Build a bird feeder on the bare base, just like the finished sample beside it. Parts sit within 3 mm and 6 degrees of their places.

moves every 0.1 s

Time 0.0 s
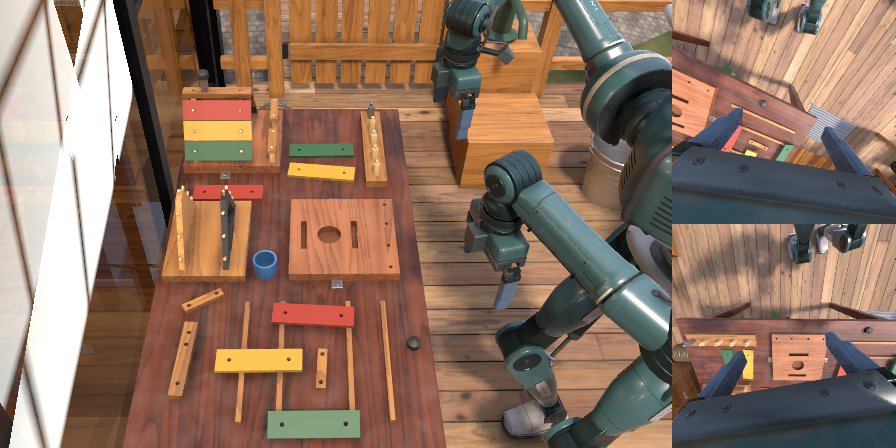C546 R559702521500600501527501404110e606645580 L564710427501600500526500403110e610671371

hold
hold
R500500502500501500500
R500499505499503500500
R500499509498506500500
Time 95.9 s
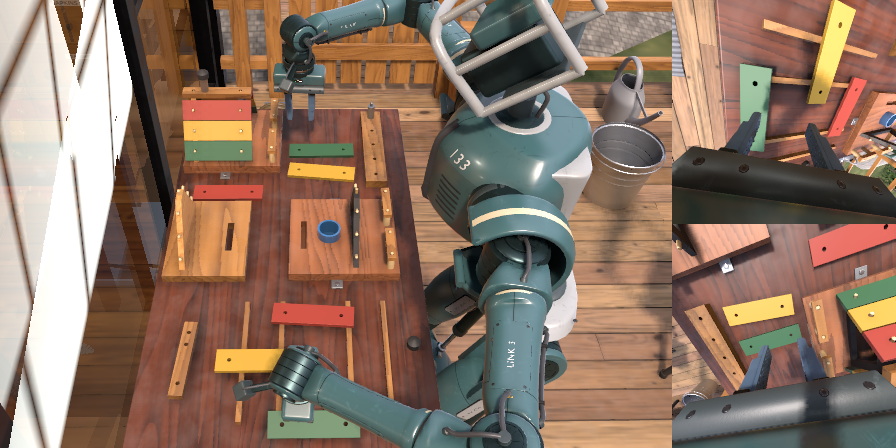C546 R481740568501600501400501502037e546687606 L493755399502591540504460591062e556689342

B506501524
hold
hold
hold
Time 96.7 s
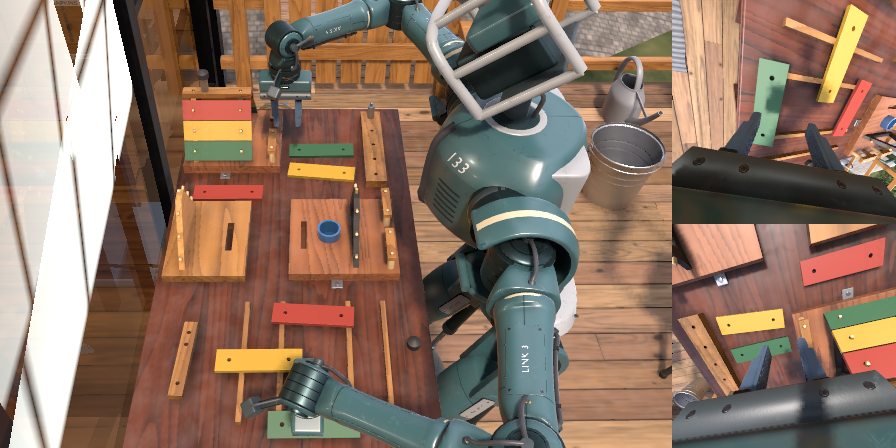C546 R476740563501600501400501498037e539687604 L495755395500592540500460592062e560689341

R484495480498500500500
R476492469496500500500
R471490463494500500500
R468489460493500500500
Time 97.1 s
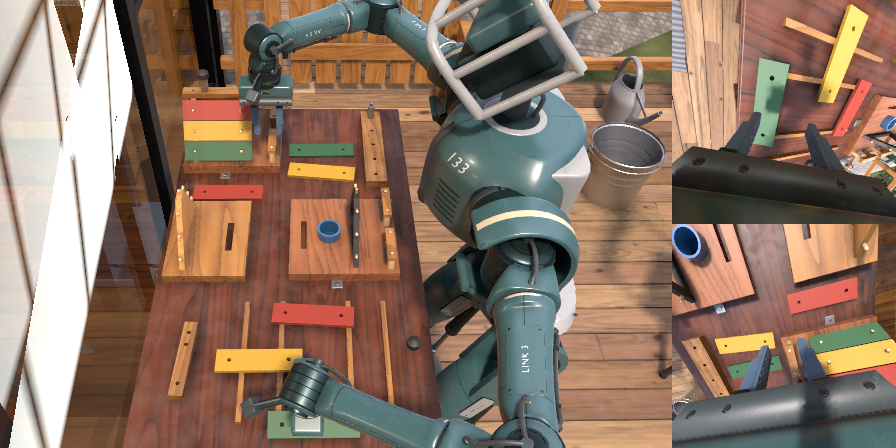C546 R466737551501600495400501498037e527687598 L495755395500592540500460592062e560689341

R468489459492499500500
R468490459491499500500
R468490459491500500500
R468490458491500500500
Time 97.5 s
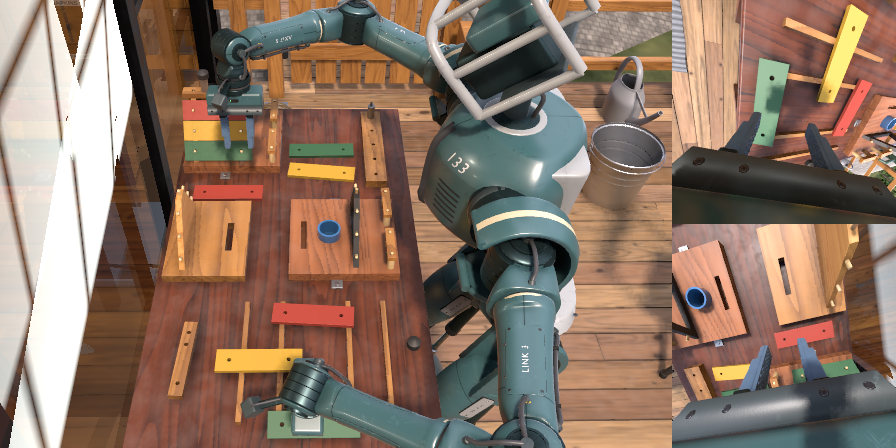C546 R451732531502598481400501497037e513687586 L495755395500592540500460592062e560689341

R468490459491500501500
R468491459491500501500e475496466
R468492459492500500500
R467492459492500500500
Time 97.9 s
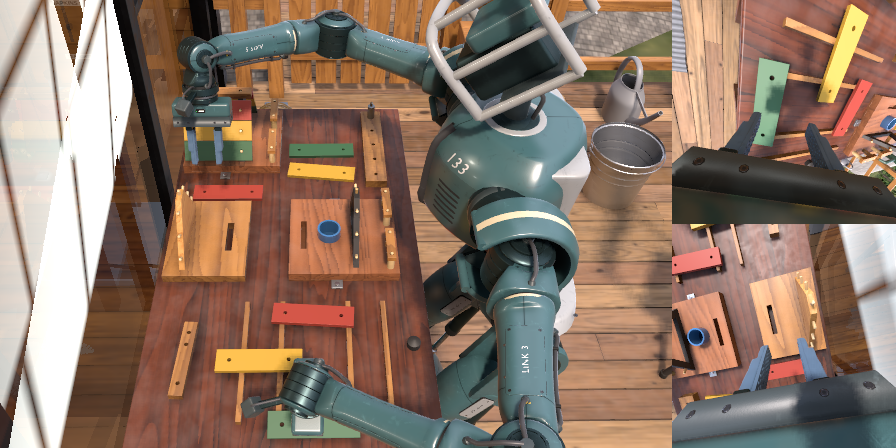C546 R436728513502595469400501497037e501685570 L495755395500592540500460592062e560689341

R469494461493500500500
R473499466495500501500
R478503472497500501500
R486508484498500501500
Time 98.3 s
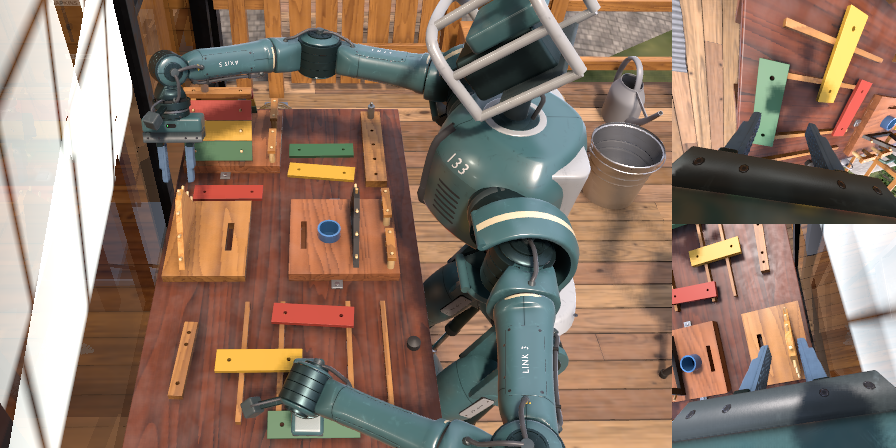C546 R426728499502592462400501497037e494685551 L495755395500592540500460592062e560689341

R494510494
R499507500
R500502500500500500500
hold
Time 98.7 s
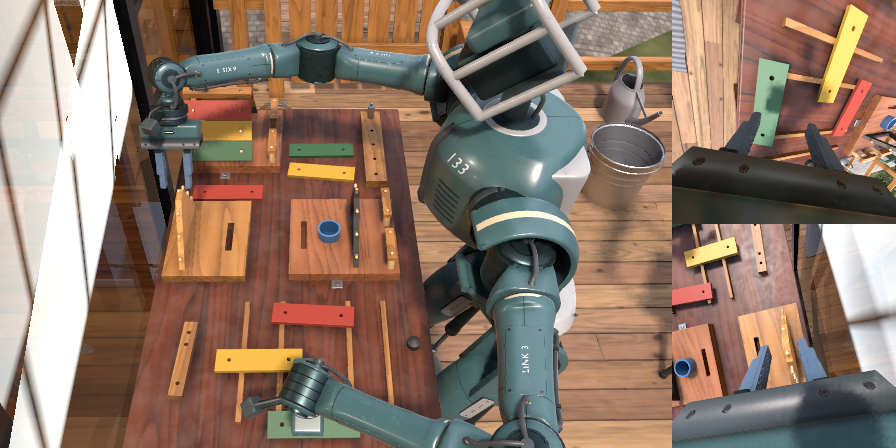C546 R425730499501592462400500497037e493687549 L495755395500592540500460592062e560689341

R500500500
hold
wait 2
R500509501
R499518501
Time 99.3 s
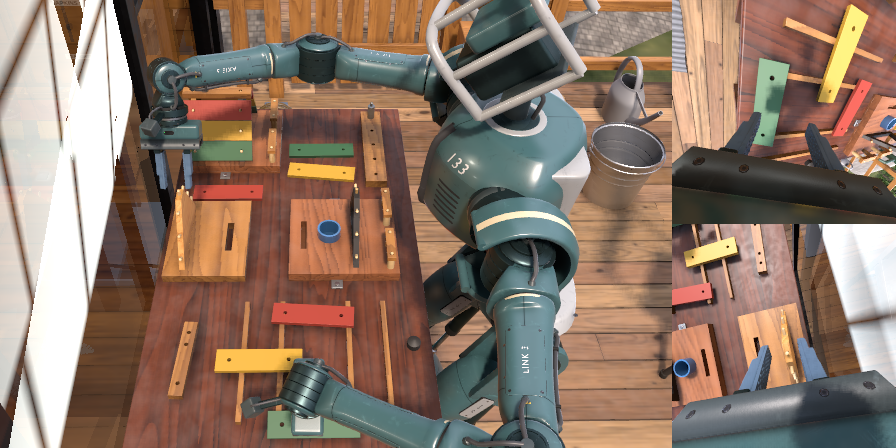C546 R425731499501592461400500497037e493687549 L495755395500591540500460591062e560689341

R499523501
R500524500
R500524500
R500523500
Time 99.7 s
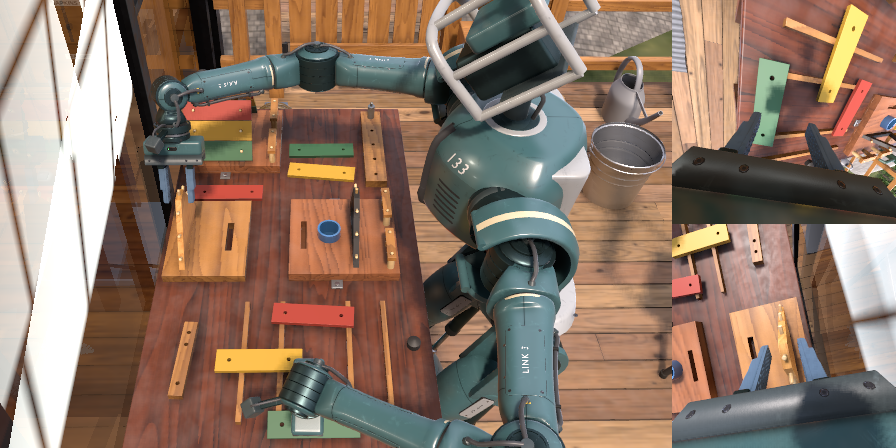C546 R425742499502592461400500497037e493692549 L495755395500592540500460592062e560689341

R500519500
R500514501
R500507500
hold
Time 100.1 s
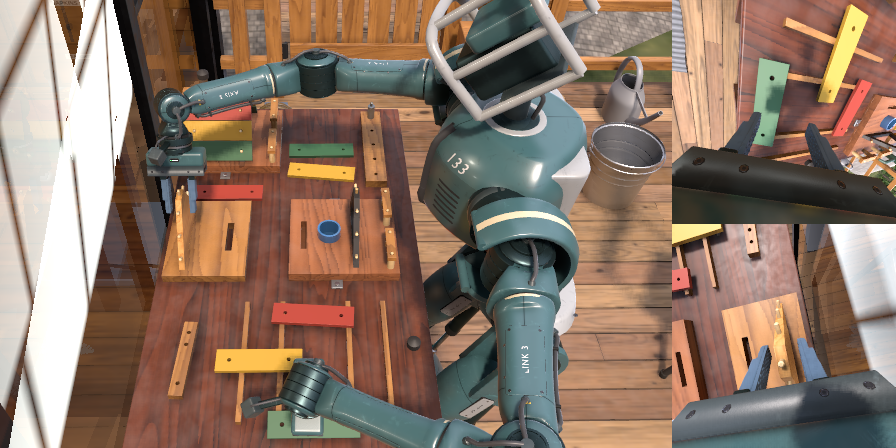C546 R425748499502592461400500497037e493696549 L495755395500592540500460592062e560689341

hold
R500500500500500500469
hold
hold
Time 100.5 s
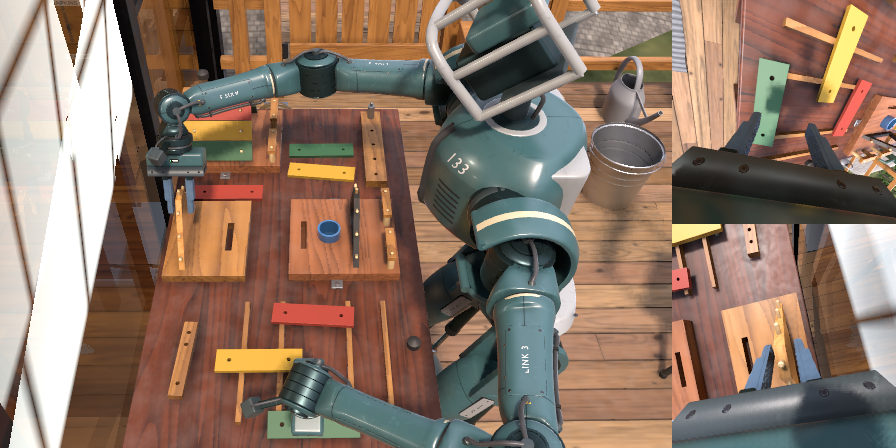C546 R425748499502592461400500497024e493696549 L495755395500592540500460592062e560689341

hold
hold
hold
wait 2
R500494500
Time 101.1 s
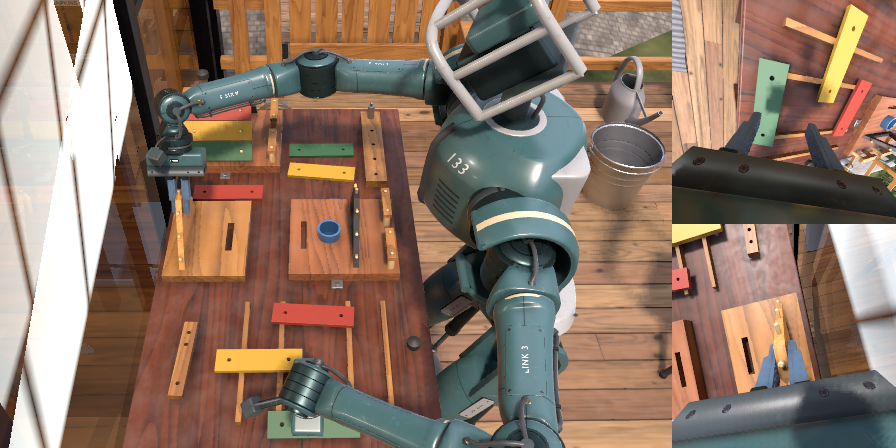C546 R425748499502592461400500497011e493696549 L495755395500592540500460592062e560689341

R500489500
R500485500
R501485500
R507483500
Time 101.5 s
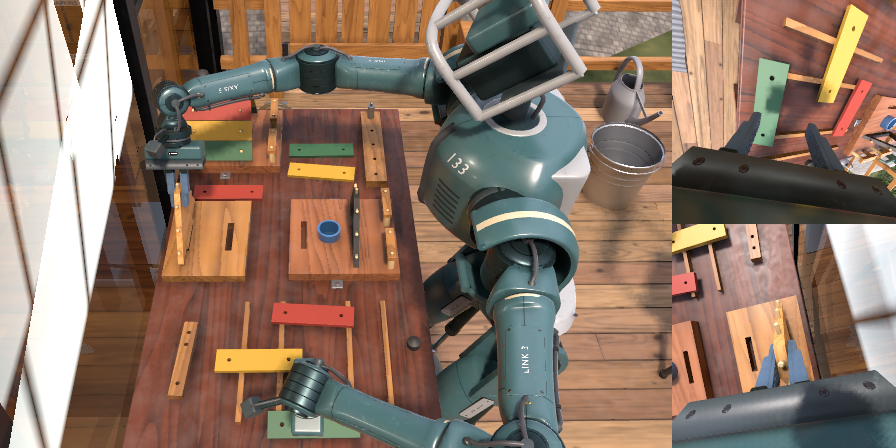C546 R425744499502592462400501497011e493693550 L495755395500591540500460591062e560689341

R517480500
R532481501
R545485502
R552489502
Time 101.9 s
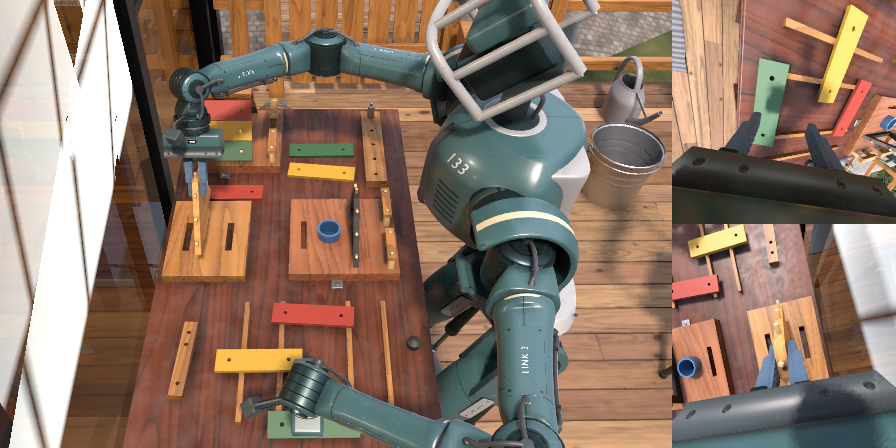C546 R438735500501592462400500497011e498691564 L495755395501591540500460591062e560689341

R553491502
R554493502
R554495501
R554497501e520496526
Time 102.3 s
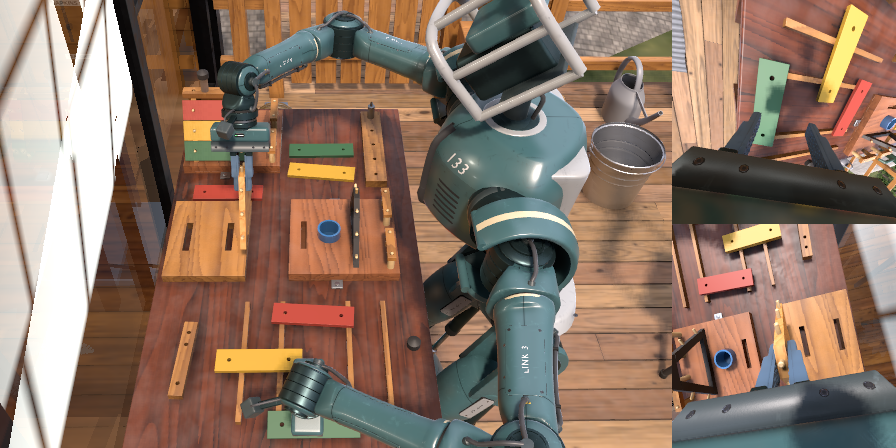C546 R461732500501592461400500497011e507690579 L495755395501591540500460591062e560689341

R553499501e521496525
R552502502
R547507502
R533513501
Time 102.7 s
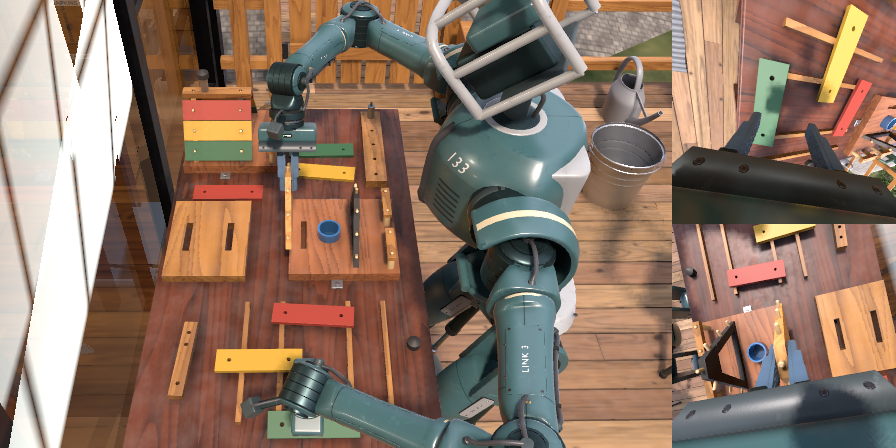C546 R483733501501592461400500497011e516690589 L495755395500591540500460591062e560689341

R519518500
R507518500
R502514500
R500508500
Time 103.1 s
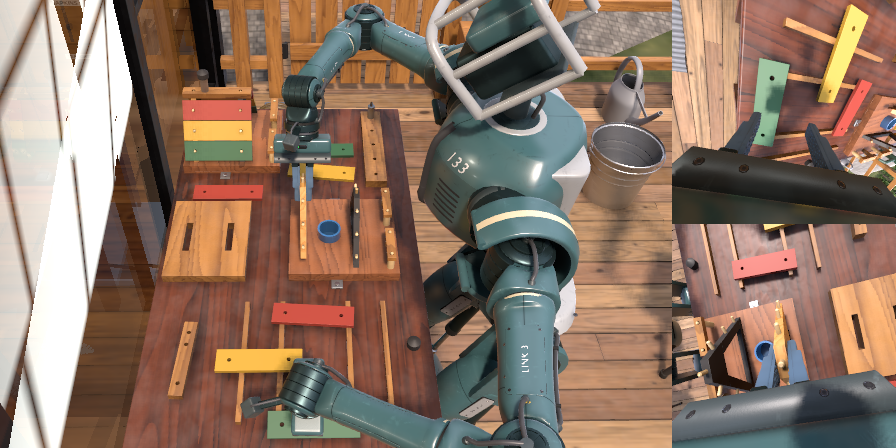C546 R488740501502592461400500497011e518693591 L495755395501592540500460592062e560689341

R500503500
hold
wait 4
R499500500
R499501500
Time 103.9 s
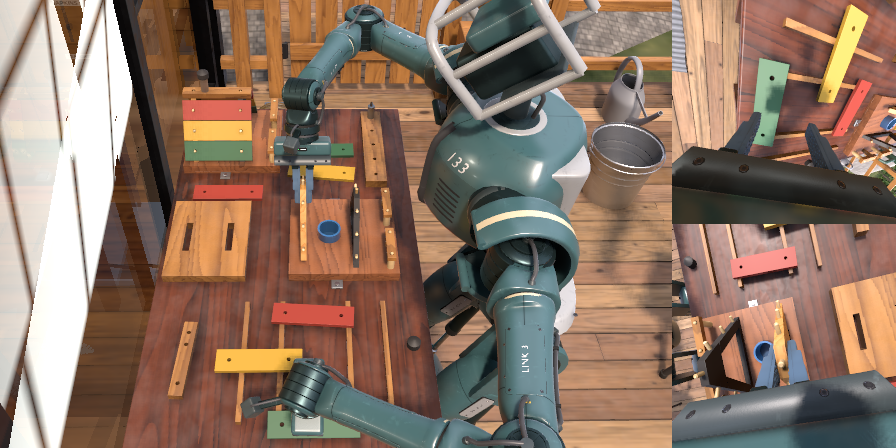C546 R488741501502592461400500497011e518693591 L495755395500592540500460592062e560689341

R499503500
R499504500
R500505500
R500506500
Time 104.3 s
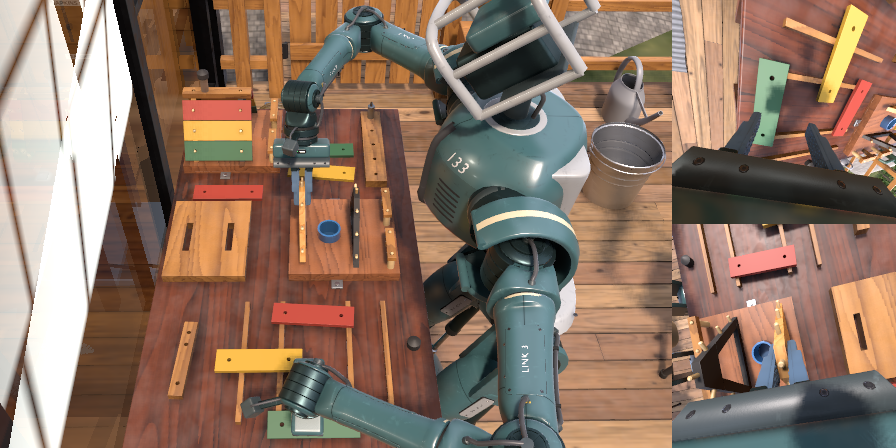C546 R487743501502592461400500497011e518694590 L495755395500592540500460592062e560689341

R500506500
R500505500
R500505500
R500505500
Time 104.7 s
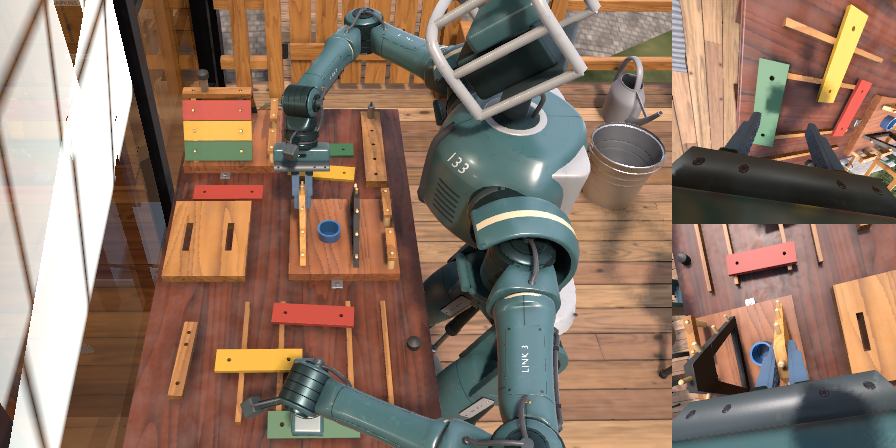C546 R487745501502592461400500497011e518695590 L495755395500592540500460592062e560689341

R500506500
R500505500
R500503500
hold
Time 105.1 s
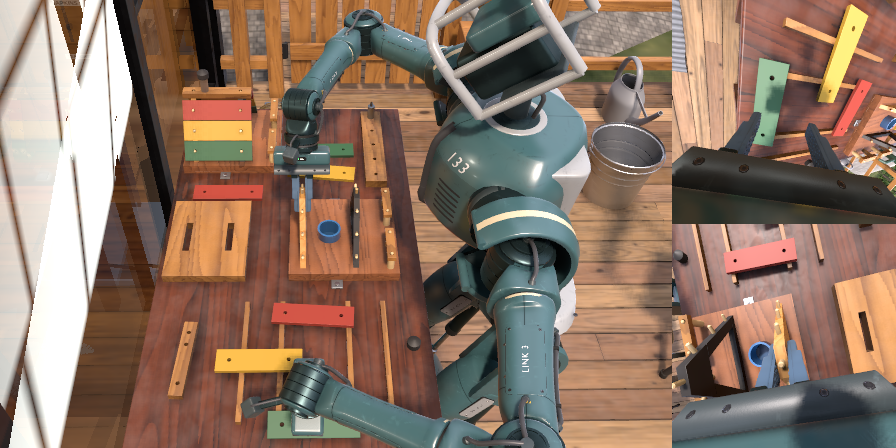C546 R487747501502592461400500497011e518696590 L495755395500592540500460592062e560689341

hold
R500500500
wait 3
R500500500500500500510
R500500500500500500509
hold
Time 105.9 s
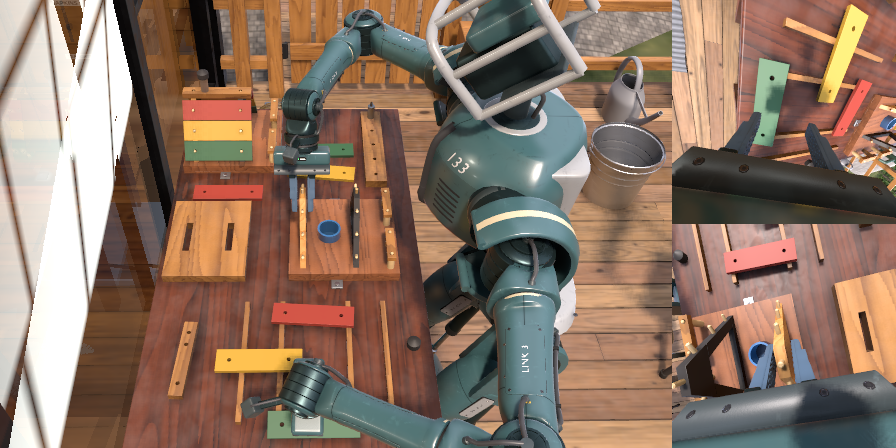C546 R487747501502592461400500497021e518696590 L495755395500592540500460592062e560689341

hold
hold
hold
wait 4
R500491500
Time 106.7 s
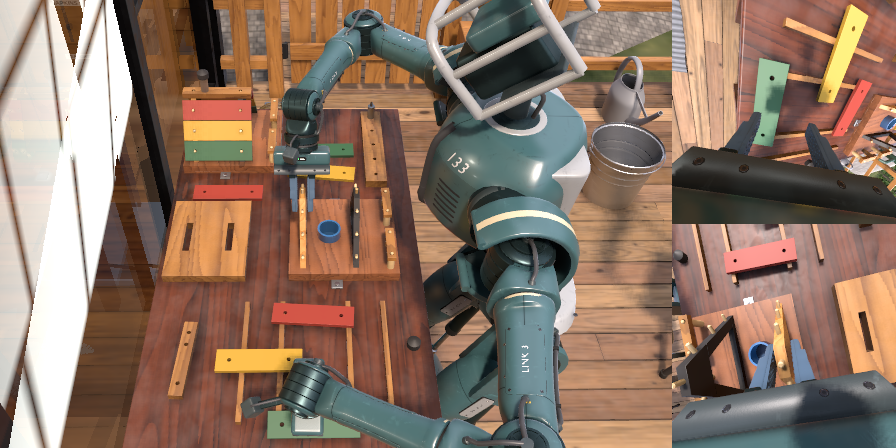C546 R487747501502592461400501497020e518696590 L495755395500592540500460592062e560689341

R500481500
R501476500
R500474500
R500474500
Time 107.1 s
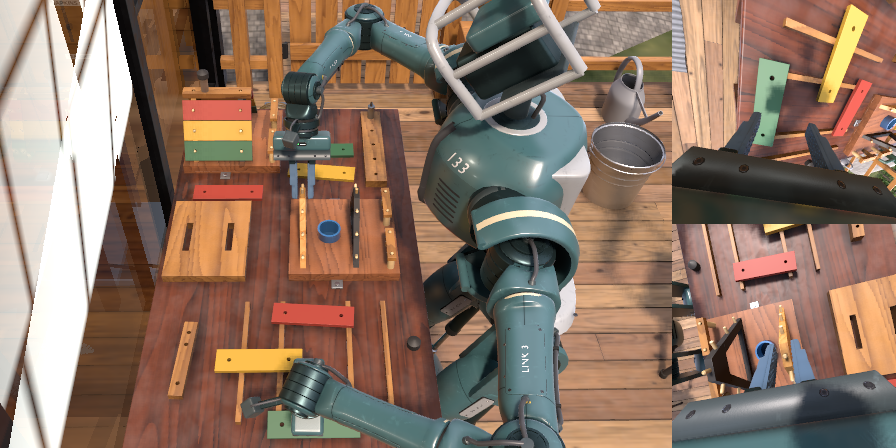C546 R487736501501592461400500497020e518692590 L495755395500592540500460592062e560689341

R500474501500501500500
R501481509501505499500
R502488520502510498540
R502498528503514497540
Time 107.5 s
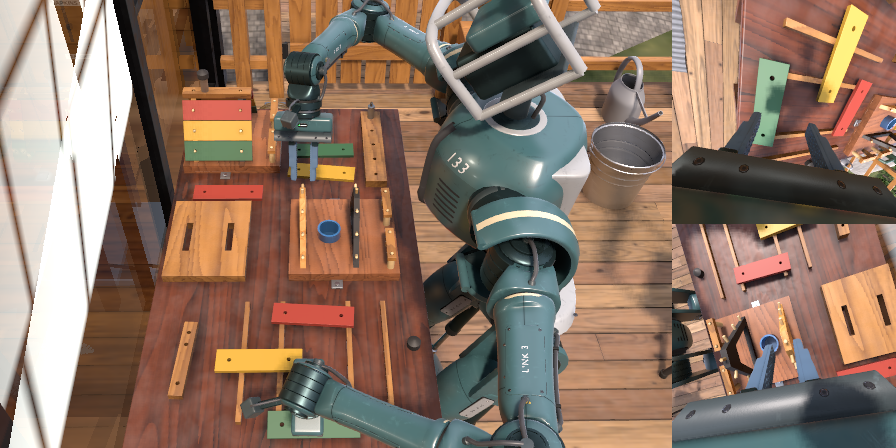C546 R488729507499593463400502507031e520689593 L495755395500591540500460591062e560689341

R502506532504516497535
R502511533504517497500
R503513534504518496500
R503514534504518496500
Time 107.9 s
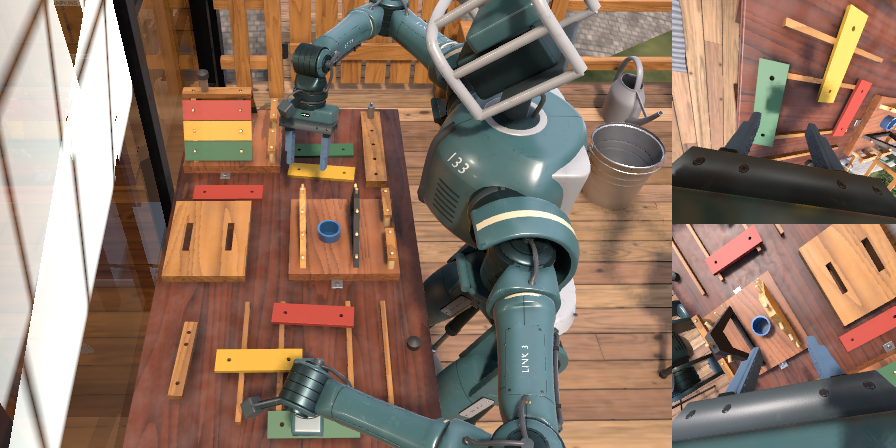C546 R489733519496595468405505530061e531689600 L495755395500591540500460591062e560689341

R503514533504518497500
R503514533504518497500
R502514532504517496500
R502515533504517496500
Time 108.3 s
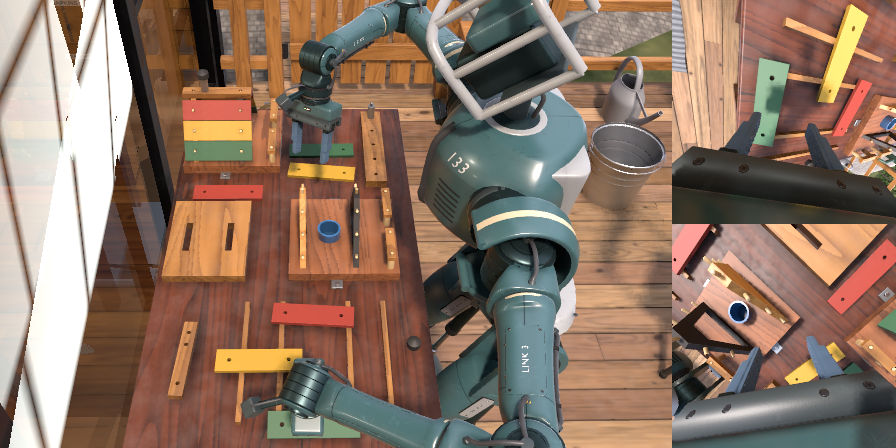C546 R490740535493597476418508557061e542690605 L495755395500591540500460591062e560689341

R503515533504518497500
R503515532504518497500
R503515532504518496500
R503515532504518496500
